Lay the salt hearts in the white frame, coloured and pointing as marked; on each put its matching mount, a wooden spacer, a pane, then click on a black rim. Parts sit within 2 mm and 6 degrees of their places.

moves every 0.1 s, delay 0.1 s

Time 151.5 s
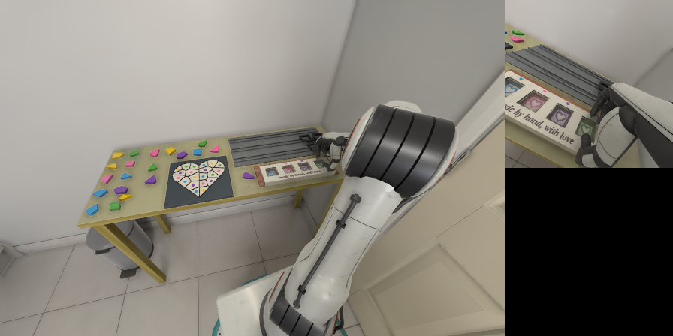C544 R575640403483598497478499597028t523532655i523601656m509561605r486557594l469556585e545539295

R500486512
R500492508
hold
hold
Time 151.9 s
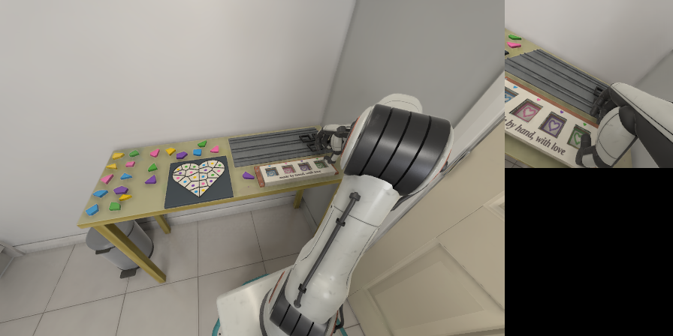C544 R575634407483598497477499597028t523532655i523601656m509561605r486557594l469556585e545540296

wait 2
Ri500501500
Rt501497505i499506507
Rt500485517i497520518
Rt501469521i498535519
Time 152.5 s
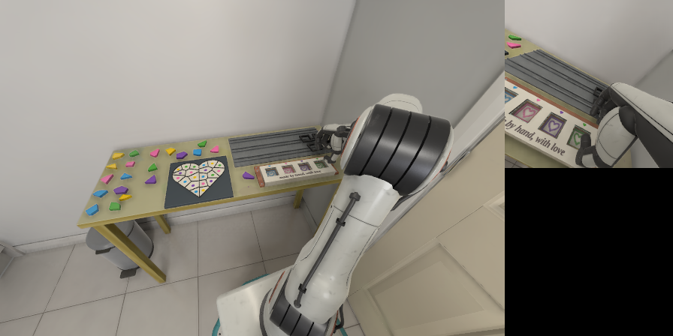C544 R575634407483598497477499597031t523531656i523603659m509561605r486557594l469556585e545540296

Rt500464513i500533510
Rt499472503i501523501
Rt498486499
Rt498494499
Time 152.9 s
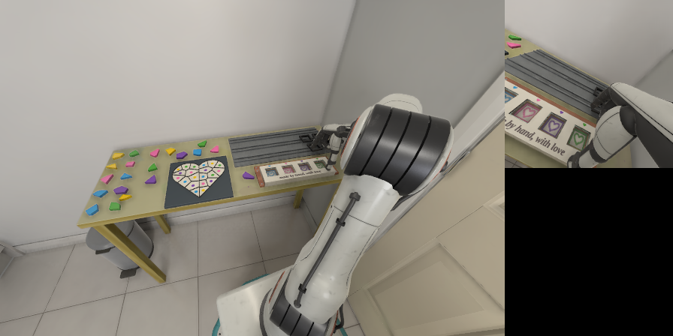C544 R575634407483598497477499597091t523491677i521645677m509561605r486557594l469556585e545540296

Rt499497499
hold
R500499503t500509501i500488502
R500498510500499499500t500515501i500482502
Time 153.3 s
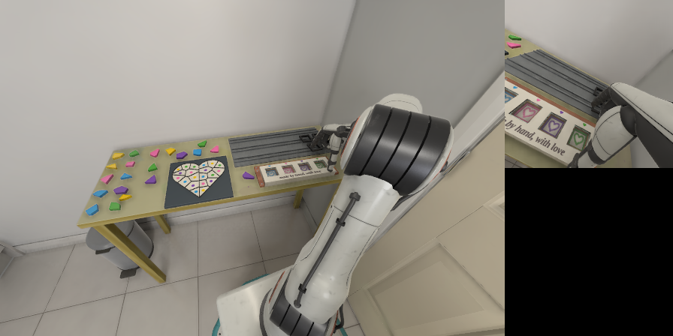C544 R575634407483598497477499597098t522485675i521647676m509561605r486557594l469556585e545540296

R500497520500498498500t500515501i500484501
R501498530501497497500t500512500i500488500
R502499537501496496500t499513500i500488500
R501500542501496496500t500514500i500488500
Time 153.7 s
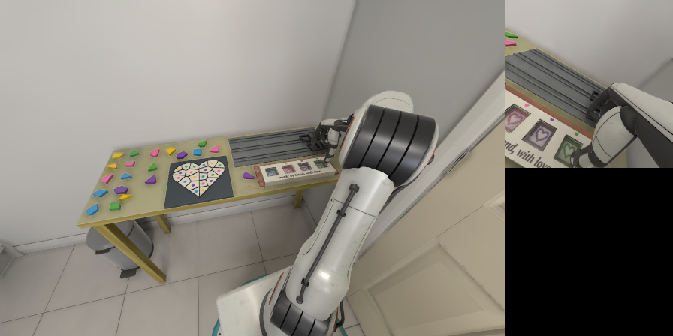C544 R575634418486599497474500596068t522504677i521625678m509561605r486557594l469556585e547543302

R501501541502496496500t500512500i500488500
R501503534502497497500t500510500i500489500
R501505524502498498500t500510500i500495500
R500508513t500498500i500499500
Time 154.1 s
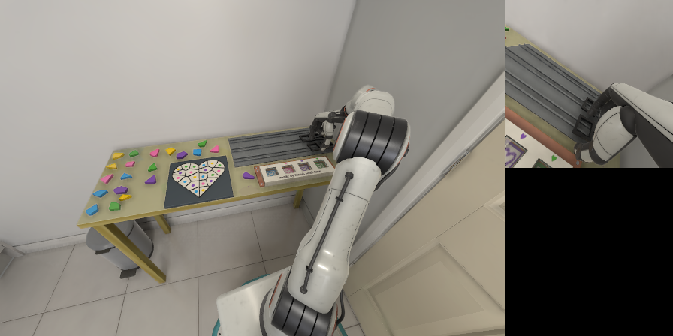C544 R580637440491600496468501595045t521520677i521610678m509562605r486557594l469556585e555553321

R500507503t501506499i501491499m500500498r500500499l501500499
Rt500501500i500498500m499500500r499500500l501500500
Rt500504500i500497500m500500501
R500499499i499503500r500500501
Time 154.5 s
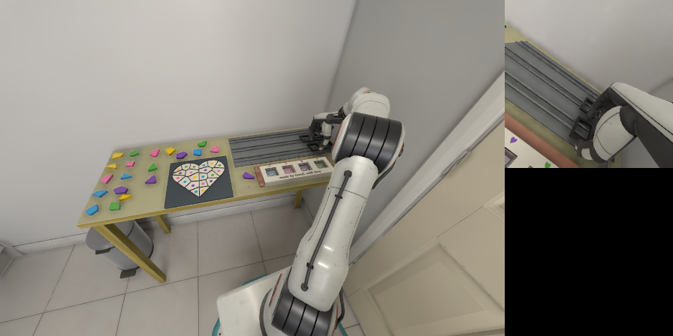C544 R580640442491600497468500595038t522524676i522606678m509561605r486557593l470556584e556555324

Ri500502500
R500501499
R500505498
R500507498
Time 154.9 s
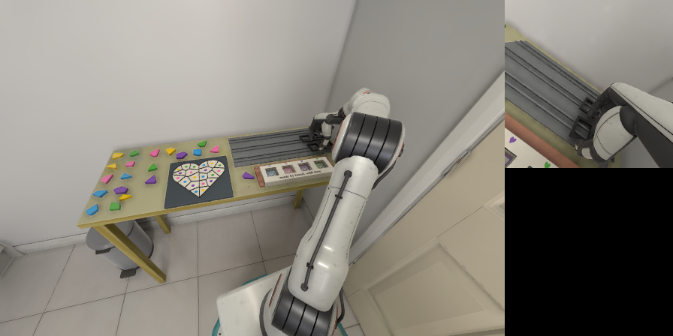C544 R580640442492600498468500595038t522525676i522608678m509562606r486557594l470555585e556555324

R500506498
R500503499
hold
hold
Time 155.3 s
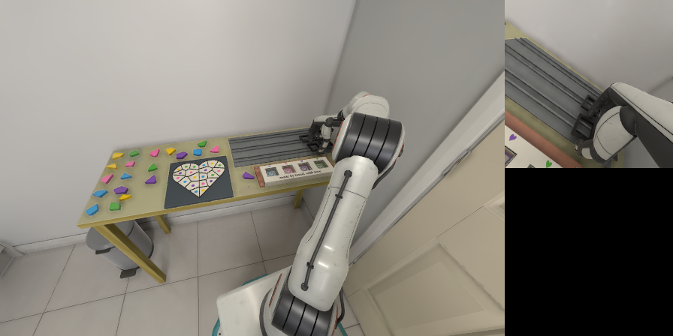C544 R580643442491600498468500595038t522525676i522608678m509562606r486557594l470555585e556556324

hold
Rt500506500i500495500
Rt500512500i500490500
Rt500512500i500489500
Rt499500500i500499500
Rt500503499i501496499m500500498r500501498l500500498
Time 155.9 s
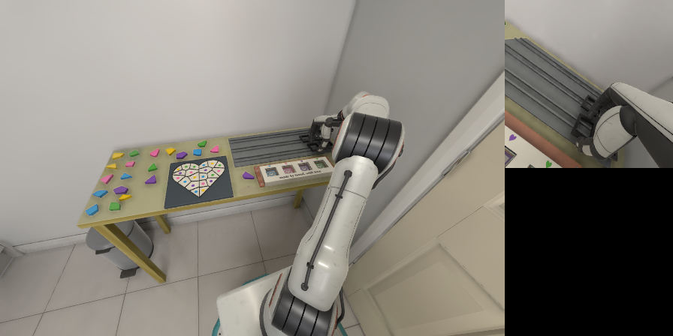C544 R580643442491600498468499595030t522531677i521603679m509562606r486557594l470555585e556556324

Rt501505499i501494499m500499495r500500496l500500496
Rt501508499i500493499r500500496l501500496
Rm500500495r500500496l501501496
Rm500500495r500500496l501501496
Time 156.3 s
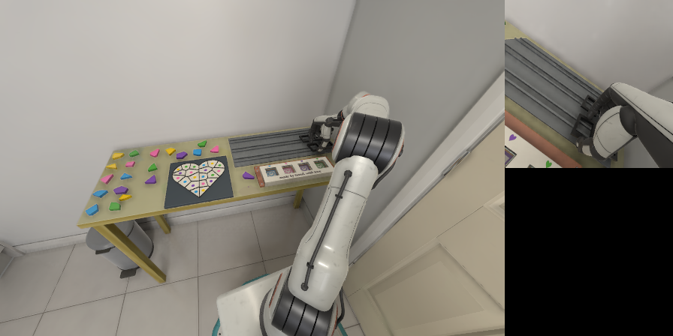C544 R580643442491600498468500595030t521531677i522603678m509561601r486557590l470556581e556556324

Ri501493499m500500496r500500496
Rm500501496r499501497l500501497
R499495498
R498488497m500502498r499502498
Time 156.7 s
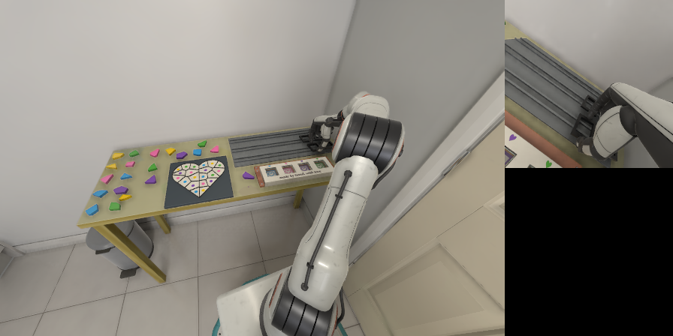C544 R580643442491600498468500595030t521531677i521603678m509561596r486557585l470557577e556556324

R491484493
R481483485501501500500
R471487476
R463492470500502500500
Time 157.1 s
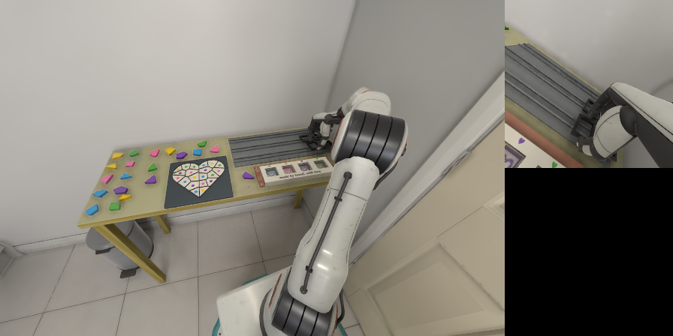C544 R576638439491600498468499595031t521531677i521603678m509563594r486559584l469558576e553552320

R458497467
R458498466499502500500
R458498466
R459499466499501500500
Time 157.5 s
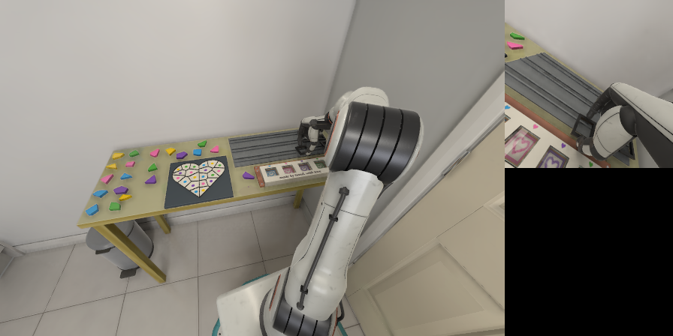C544 R556634419492600499472498596031t521531677i521603678m509563594r486559584l469558576e539539298

R458499466499502500500
R458499467
R460499468499501500500
R461500469499502501500
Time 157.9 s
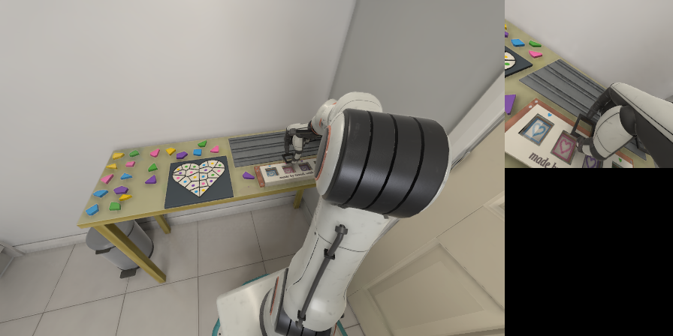C544 R538634405492600499474499597031t521531677i521602678m509563594r486559584l469558576e530534282

R466500473
R472501477500501500500
R479503483
R486504489499500501500
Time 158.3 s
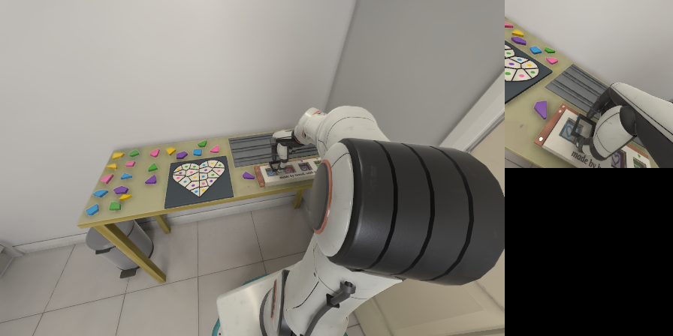C544 R524634393492600500477498597031t521531677i521602678m509563594r486559584l469558576e526533268

R494504495
R498502498
hold
hold
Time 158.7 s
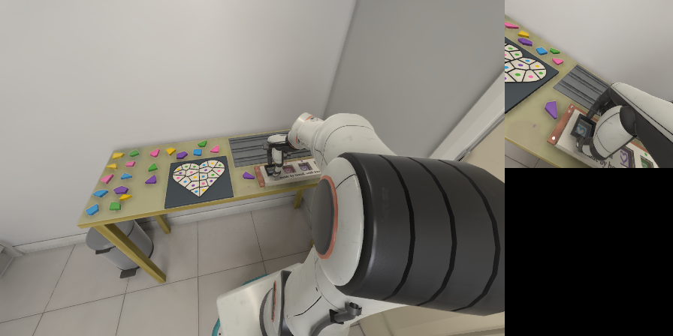C544 R520636390492600499477499597031t521531677i521602678m509563594r486559584l469558576e526533265

hold
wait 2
R501500500
hold
hold
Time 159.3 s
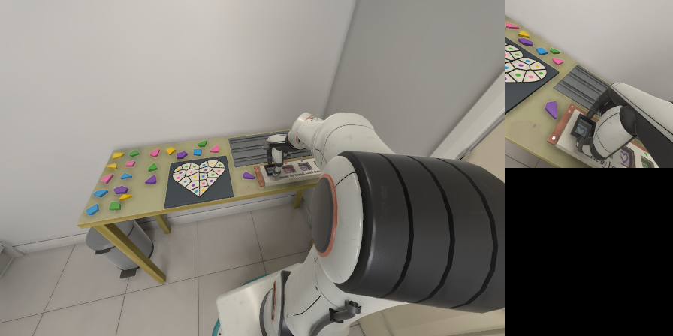C544 R520636390492600499477499597031t521531677i521602678m509563594r486559584l469558576e526533265

hold
R500504500500501500500
R500508501
R500506500500501500500
hold
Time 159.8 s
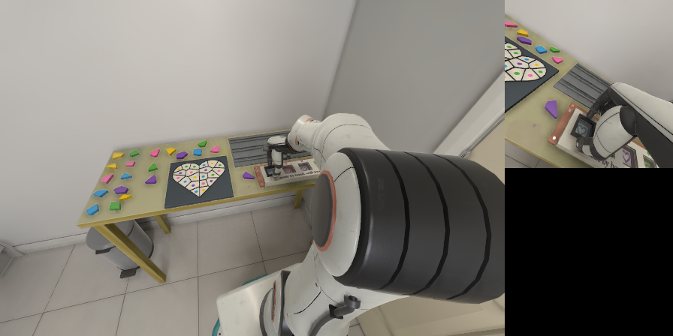C544 R520638390491600499478499598031t522531677i521602678m509563594r486559584l469558576e526533266

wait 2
R500500500t500504499i500497499
Rt500501500i500500501
R500498500500500499500t500499500i500501500
R500497500501500498500t500498500i500501500
R499496500501499497500t500498500i500502500
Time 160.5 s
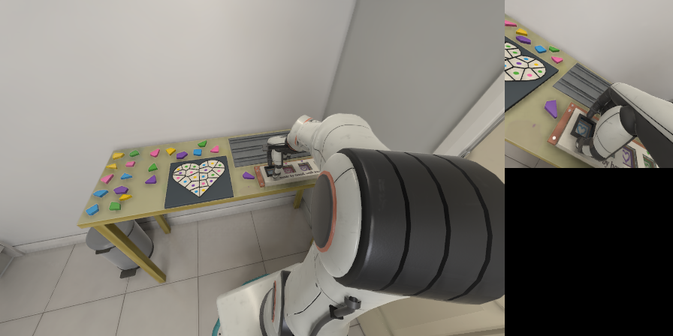C544 R520638390492600499478499598033t522530677i521604679m509563594r486559584l469558576e526533266

R499496499501499497500t500497500i500503500
R499497500i500502500m500499504r500499503l500499502
R500499499500500499500t500499500m500499507r500499506l500500504
Rm500499508r500499506l500500504
